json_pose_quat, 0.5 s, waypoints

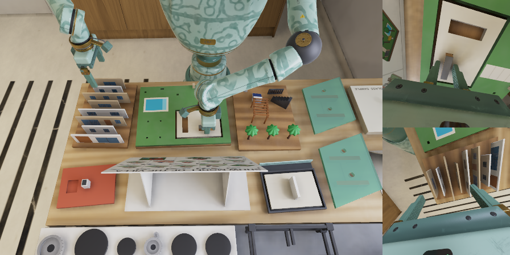R 338 -378 189, -1 1 -100, 100 9 -1, 110. L 434 30 40, 0 0 -100, -99 -16 0, 30. Base. Camera 915 48 878, -49 -8 -87, -13 99 -2
{"right": {"position": [0.338, -0.378, 0.189], "rotation": [0.007, -0.674, -0.739, -0.001], "gripper": 0.110}, "left": {"position": [0.434, 0.030, 0.040], "rotation": [0.000, -0.761, 0.649, 0.000], "gripper": 0.030}, "base": [0.000, 0.000, 0.000]}

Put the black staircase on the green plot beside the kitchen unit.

{"right": {"rotation": [0.008, -0.671, -0.741, -0.003]}, "left": {"position": [0.420, 0.057, 0.098], "rotation": [0.000, -0.761, 0.649, -0.001]}, "base": [0.000, 0.000, -0.001]}
